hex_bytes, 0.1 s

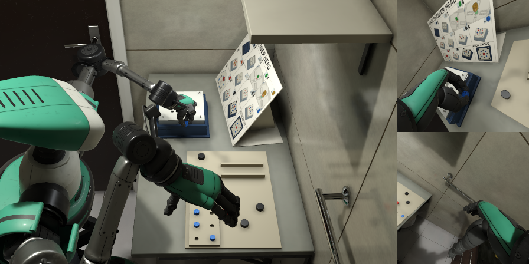R 8 669 491, 0 100 0, 100 0 1, 96, tips 15 -12 123, 21 106 124, 4 106 125, -13 107 122, -28 104 102. L -37 1035 1141, 1 100 2, -58 2 -82, 9, tips 15 -35 124, 24 -59 125, 6 -59 125, -10 -42 56, -22 -42 51. Base. Camera 1154, 1 69 72, 100 -1 0

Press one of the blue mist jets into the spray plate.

8008008008008008000008008008008008008008008008008008008008008008007707867F08037EB70DFFF800800800800800800800800800800800800800800800800800800
